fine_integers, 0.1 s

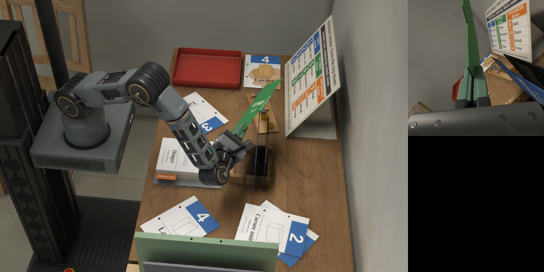R 573 -7 221, 36 93 11, 80 -25 -54, 1. Base. Camera 590 -1220 1464, -8 68 -73, 99 11 0
57319,-737,22131,-14894,-4775,-10975,117,0,0,0

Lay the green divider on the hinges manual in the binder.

57256,-731,22252,-14925,-4713,-11047,36,-2250,0,-2
